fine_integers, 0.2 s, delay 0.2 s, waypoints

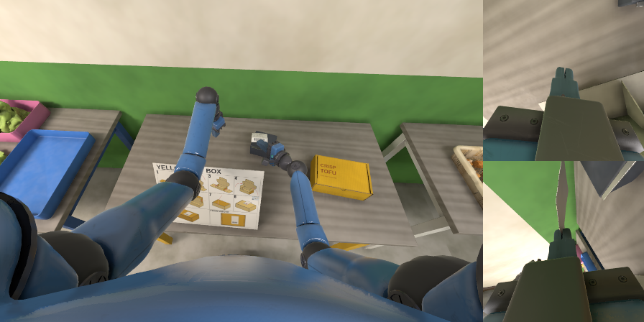R 641 -50 957, 74 62 -26, -33 0 -94, 0. L 659 155 990, 12 0 -99, -58 -81 -7, 1. Base. Camera 99 4 1668, 53 3 -85, 6 -100 0
64052,-5022,95720,-15881,9667,-4658,15,65891,15464,98965,-29543,9442,-1800,71,0,0,0

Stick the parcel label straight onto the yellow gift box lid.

62626,-4901,96348,-16660,7343,-3381,5,65831,15488,98971,-29493,9568,-1859,0,11,-38,-2
